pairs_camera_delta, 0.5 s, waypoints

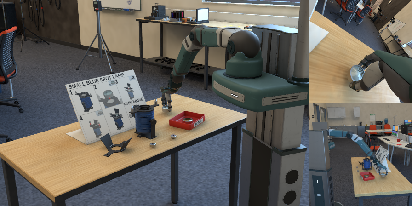R 70 23 2176, 1 95 32, -34 -30 89, 51, tips 15 13 124, 21 79 125, 4 78 125. Base. Camera 745, -2 -95 -31

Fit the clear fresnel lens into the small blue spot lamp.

position x=-80 y=-60 z=-167 rotation rx=+7.7 ry=-12.2 rz=+0.1 grip=-14 thumb thumb_x=+1 thumb_y=+16 thumb_z=-2 index index_x=+0 index_y=-11 index_z=-1 middle middle_x=+0 middle_y=-6 middle_z=-1 | base forward=+0 left=+0 turn_left=+0.0
